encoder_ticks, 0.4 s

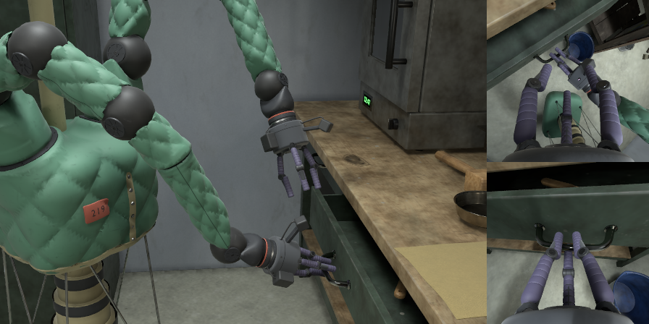R joints -18 73 49 44 142 41 -29, 578 268 700, 53 76 -37, 83 -39 40, 19. L joints 21 -8 61 92 67 5 129, 510 268 878, 53 -18 -83, 53 -69 48, 59. Torso joints 216. Camera 1117 -668 1344, -60 72 -34, 77 64 0
1848,2881,2606,2544,3664,2514,1720,19,2289,1960,2747,3093,2812,2104,3521,59,216

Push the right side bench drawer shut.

1797,3115,2367,2384,3577,2373,1876,0,2290,1961,2745,3094,2811,2105,3521,59,216
